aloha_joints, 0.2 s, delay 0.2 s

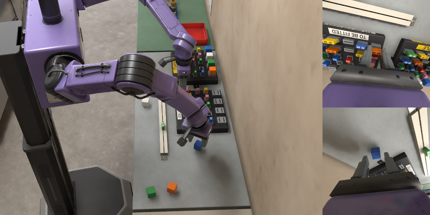R joints 132 37 9 108 -39 -27 -25, 495 -287 925, 16 20 -97, -78 63 0, 46. L joints 102 9 58 82 87 75 -147, 510 7 944, -1 0 -100, 18 98 0, 28. Torso joints 833. Base. Camera 176 -1152 1987, 15 70 -70, 98 -21 -1
[1.788, 0.164, 1.013, 1.432, 1.527, 1.304, -2.560, 0.29, 2.307, 0.638, 0.162, 1.882, -0.678, -0.469, -0.438, 0.49, 0.833, 0.000, 0.000, 0.000]

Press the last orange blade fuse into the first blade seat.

[1.780, 0.158, 1.013, 1.422, 1.523, 1.297, -2.558, 0.00, 2.302, 0.631, 0.153, 1.880, -0.683, -0.458, -0.433, 0.49, 0.833, 0.000, 0.000, 0.000]
